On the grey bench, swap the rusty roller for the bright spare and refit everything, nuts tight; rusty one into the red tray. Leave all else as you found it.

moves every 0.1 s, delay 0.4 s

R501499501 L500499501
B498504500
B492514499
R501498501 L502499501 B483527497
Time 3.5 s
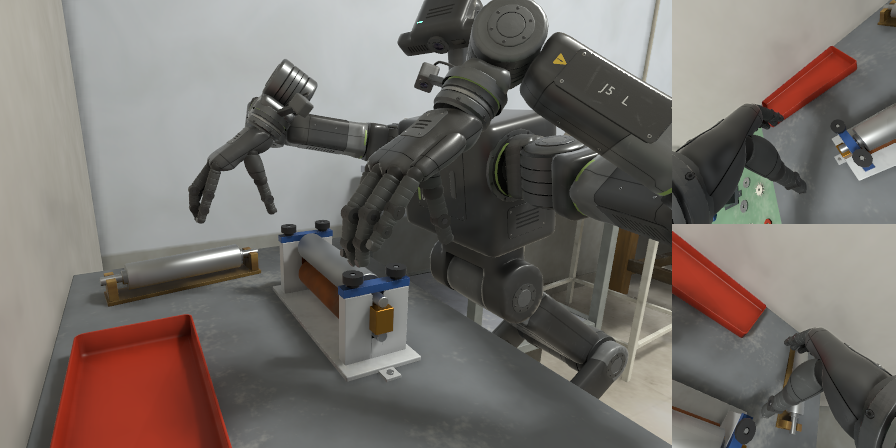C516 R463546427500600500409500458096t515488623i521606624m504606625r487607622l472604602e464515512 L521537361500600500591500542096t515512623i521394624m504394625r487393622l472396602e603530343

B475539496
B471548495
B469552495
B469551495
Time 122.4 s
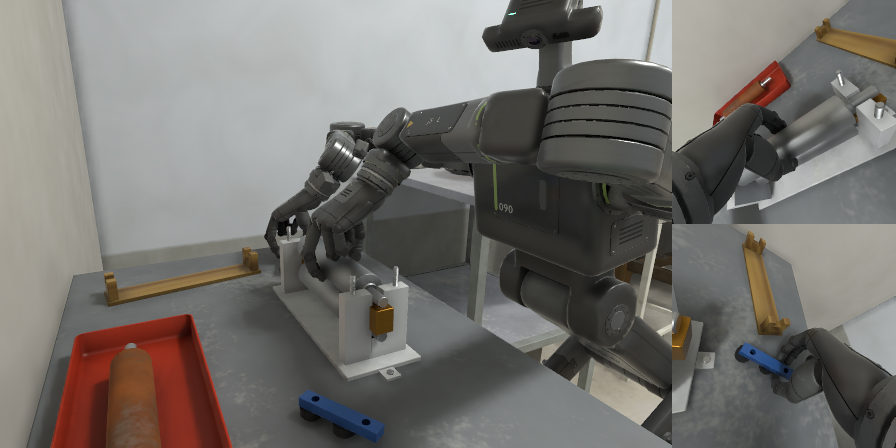C516 R480580475499600500400499509031t515524624i524569625m506569625r490540566l479539560e513527551 L504564410499600501591500542037t515479624i523428625m506428625r490457556l478459551e563507350

L501496500
hold
hold
hold
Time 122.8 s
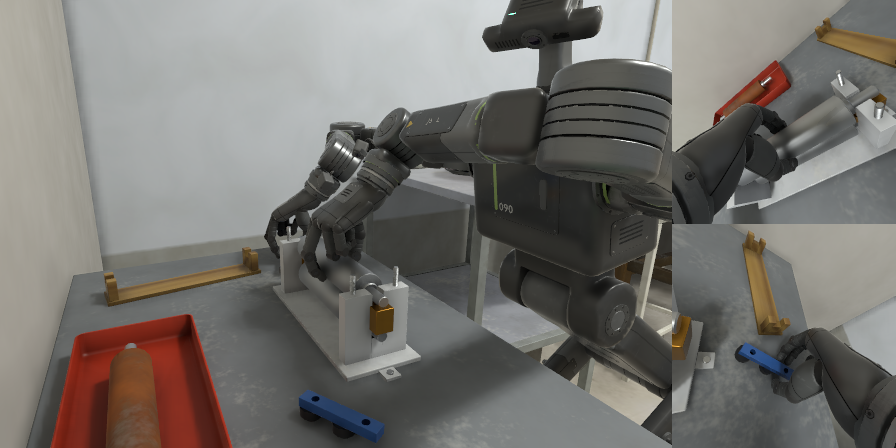C516 R480580475499600500400499509031t515524624i524569625m506569625r490540566l479539560e513527551 L504564410499600501591500542037t515479624i523428625m506428625r490457556l478459551e563507350

hold
hold
hold
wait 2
Rt500504500i500496500m500497500 L501500499t503472492i499514496m500514495
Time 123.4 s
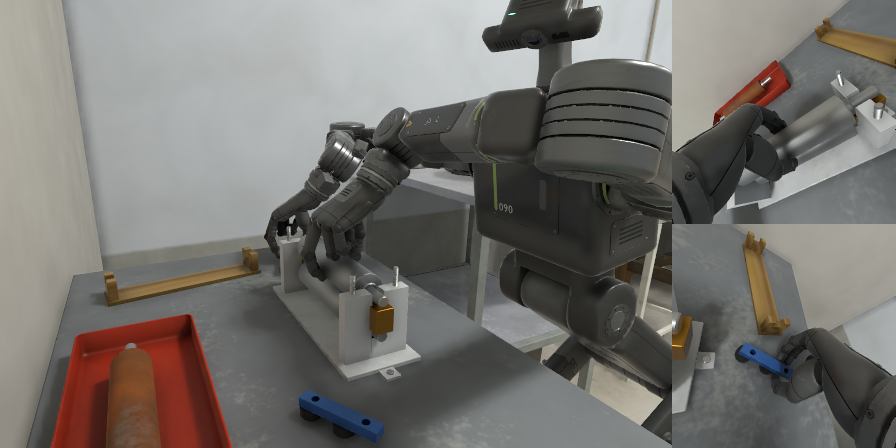C516 R480580475499600500400499509031t515524624i524569625m506569625r490540566l479539560e513527551 L504564411499600501591500542037t515479624i523428625m506428625r490457556l478459551e563507350

Rt500505500m500496500 L501501499t500495499i500503499m500503499
Ri500495500 Lt500501500i500499500m500499500
Rt500504500i500495500m500496500 Lt500501500i500499500m500499500
Rt500504500i500495500m500496500 Lt500501500i500498500m500498500
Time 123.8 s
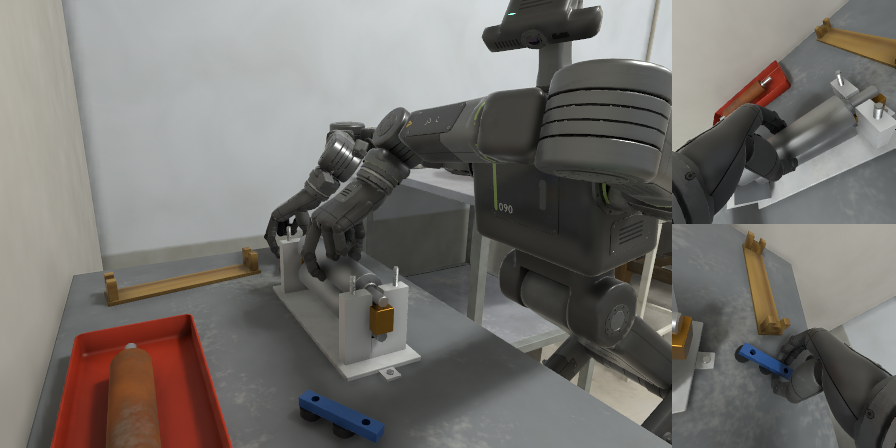C516 R480580475499600500400499509031t515524624i524569625m506569625r490540566l479539560e513527551 L504564411499600501591500542037t515479624i523428625m506428625r490457556l478459551e563507350

Ri500495500m500496500 Lt500501500i500497500m500498500
Rt500504500i500495500m500496500 Lt500507500i500493500m500493500r500501502l500501501
Rt500499500i499500500m500496500 Lt500510500i500489500m500490500r500503504l500501503
Ri500501500m500496500 Lt500508500i500492500r500502506l501503504
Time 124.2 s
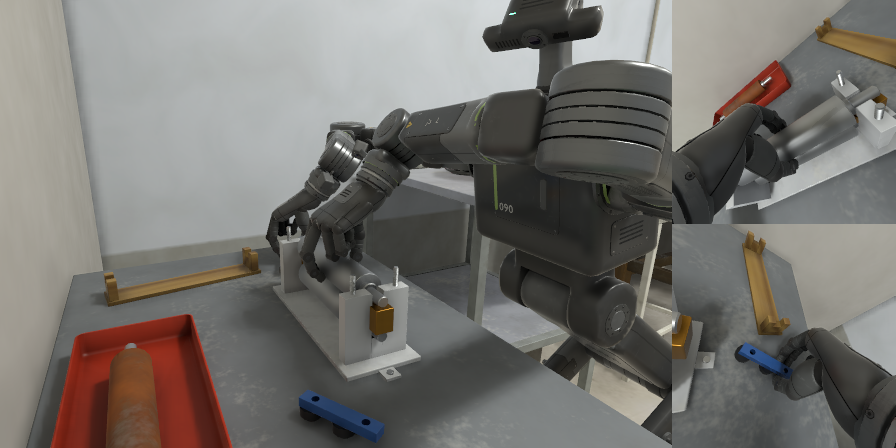C516 R480580475499600500400499509019t515530624i524563625m506564625r490540566l479539560e513527551 L504565410499600501591500543041t515482624i523426625m506426626r490457556l478459551e563507350

Rt501511497i499494498m500497498r500500499l500500499 L502498499t500503500i500497500l501501505
Rt502523492i498488496m500494496r500500497l500500497 L502492499m500499500r500500503
R501498500t503530488i498485494m499490494 L501485499r500500502l500500503
R501494500t503527489m499489495r500500497l501500497 L501475499i501500500r500500502
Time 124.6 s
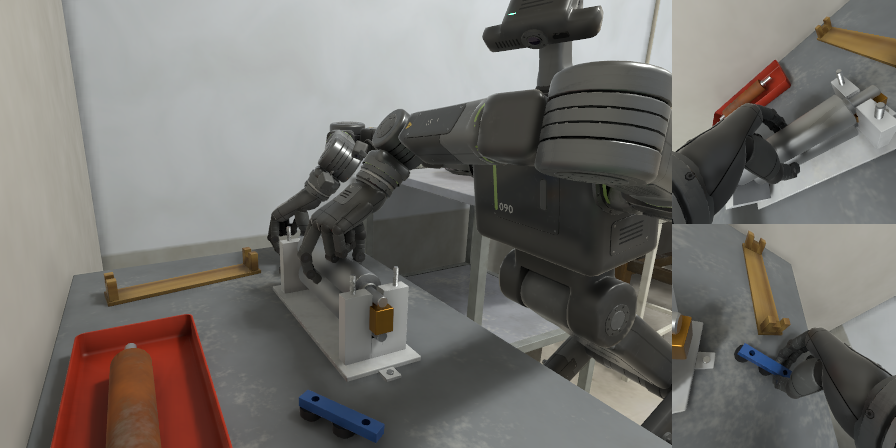C516 R480580475499600500400499509016t515530625i524561626m506560625r490540566l479539560e513527551 L504565410499600501590500543057t515490624i523417625m506418626r490459559l478460553e563507350

R501489500500501500500m499488495r500500497l501501498 L502468496500499500500r500500502l500500502
R501483499500504500500r500500497l501501498 L504470479500495500500r500500502
R502479497500507501500r500500497l500500498 L506478459500491500500
R505471491500514501500 L507488443500489500500
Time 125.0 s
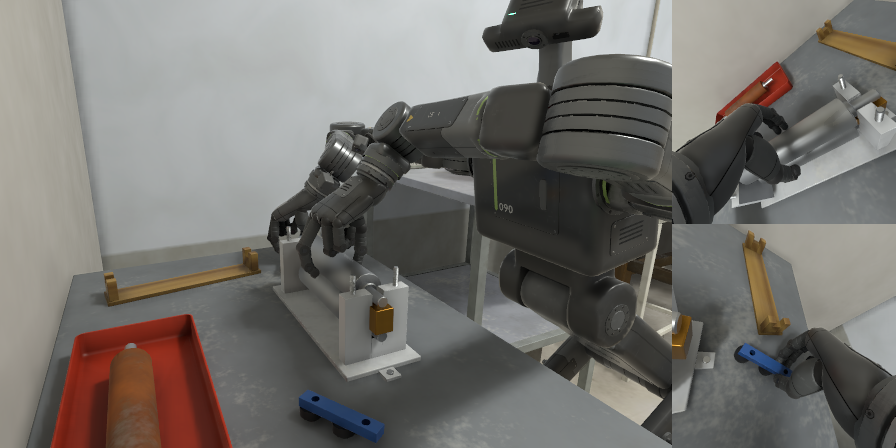C516 R480580475499600500400499509012t514533624i524559625m506560624r490540563l479539557e513527551 L504561410499600501590500543061t515491624i523416625m507415626r490460563l478461558e563506350

R508464485499521501500i496486495r500501497l500500498 L507493437500489500500
R513461476499526500500e480468456 L507497435499489500500e535502474
R517462469499528500500e482455445 L508499435499489500500e534502476
R521463462499529501500t505526489r499501499l500501498 L508502435499488500500e533506478
